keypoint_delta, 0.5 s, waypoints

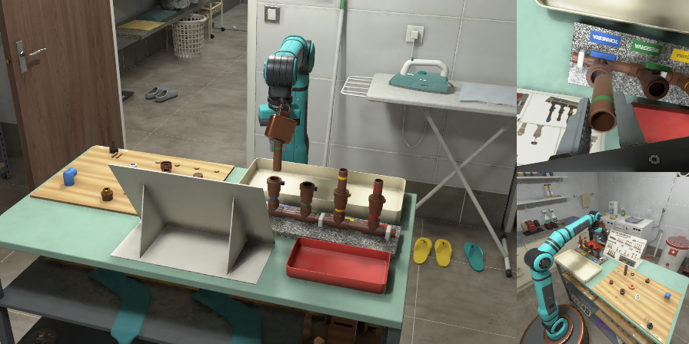R 68 700 1527, -1 100 0, 99 1 10, 24. Base. Camera 1811, 1 46 89, 100 -2 0

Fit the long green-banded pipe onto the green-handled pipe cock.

R587509464524501503479500498 B500500500
